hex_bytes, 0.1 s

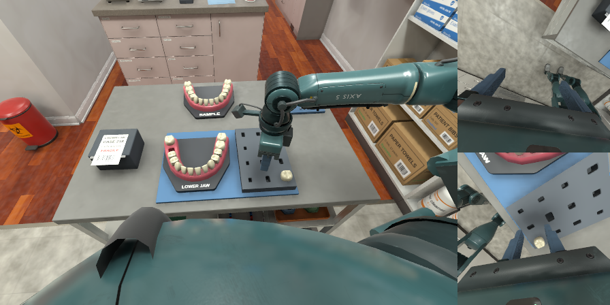R 98 443 328, 0 100 0, 21 0 98, 43. L -530 255 92, 0 100 0, 94 0 34, 110. Base. Head -20 52. Camera 1408, 0 79 62, 100 0 0

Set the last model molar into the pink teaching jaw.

71E7E483180581A72E9AF800800800800800800000800800800800800
